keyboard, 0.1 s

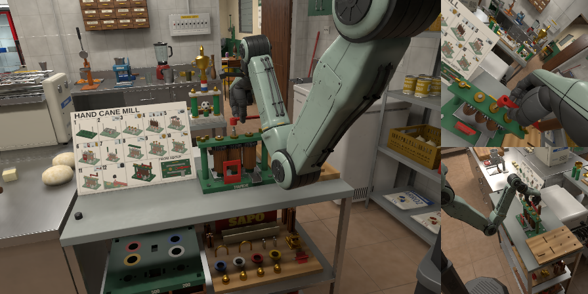R 57 303 975, 5 100 1, -22 0 98, 12, tips 20 42 148, 31 73 149, 8 73 149, -14 52 67. Camera 515, -2 39 92, 100 5 0

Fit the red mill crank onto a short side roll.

> d1 f1 s1 i1 x12
